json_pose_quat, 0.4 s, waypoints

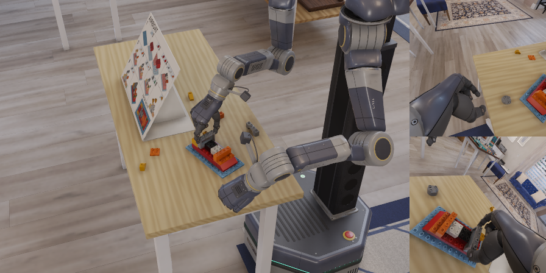R 439 -36 68, 0 -1 -100, 95 31 0, 38, tips 15 11 124, 15 83 125, 6 45 63, -10 43 56, -22 42 51. L 478 270 112, -27 -50 -82, -95 0 31, 12, tips 15 -28 124, 15 -66 125, 6 -43 74, -10 -40 66, -21 -39 60. Base. Camera 861 1092 1111, -26 -71 -66, -93 36 -2
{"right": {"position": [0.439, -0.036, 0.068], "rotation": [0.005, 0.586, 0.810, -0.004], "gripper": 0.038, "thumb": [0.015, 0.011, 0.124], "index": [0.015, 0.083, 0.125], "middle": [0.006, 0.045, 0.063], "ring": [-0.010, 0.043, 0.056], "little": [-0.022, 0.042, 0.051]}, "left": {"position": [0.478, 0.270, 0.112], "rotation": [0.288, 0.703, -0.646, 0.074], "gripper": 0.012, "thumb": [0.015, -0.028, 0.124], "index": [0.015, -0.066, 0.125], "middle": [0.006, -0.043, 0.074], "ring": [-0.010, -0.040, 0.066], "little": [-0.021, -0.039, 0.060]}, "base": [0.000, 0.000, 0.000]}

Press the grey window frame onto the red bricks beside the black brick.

{"right": {"position": [0.438, -0.037, 0.065], "rotation": [0.005, 0.582, 0.813, -0.010], "gripper": 0.023, "thumb": [0.016, 0.030, 0.123], "index": [0.017, 0.065, 0.123], "middle": [0.006, 0.044, 0.063], "ring": [-0.010, 0.042, 0.056], "little": [-0.021, 0.041, 0.052]}, "left": {"position": [0.477, 0.271, 0.113], "rotation": [0.284, 0.705, -0.646, 0.073], "gripper": 0.011, "thumb": [0.016, -0.028, 0.124], "middle": [0.007, -0.044, 0.074], "little": [-0.022, -0.039, 0.059]}, "base": [0.001, 0.000, 0.000]}
